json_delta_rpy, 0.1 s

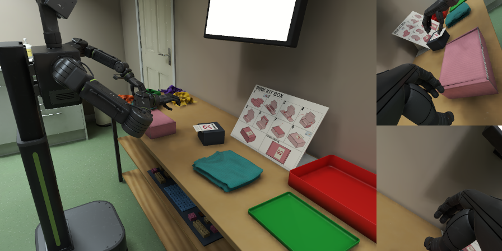R 562 -100 918, 64 12 -76, 77 -9 64, 32, tips 13 17 104, 18 62 105, 4 62 105, -10 62 102, -23 64 92. L 469 186 907, 5 -9 -99, -53 84 -11, 33, tips 12 -17 104, 18 -62 105, 3 -62 105, -11 -63 102, -23 -64 92. Base. Camera -45 -1290 1379, 46 79 -40, 86 -51 0

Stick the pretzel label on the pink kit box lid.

{"right": {"position": {"x": -3.0, "y": -22.5, "z": -3.1}, "rotation": {"roll": -1.7, "pitch": -3.5, "yaw": -3.0}, "grip": 0.41}, "left": {"grip": 0.41}}
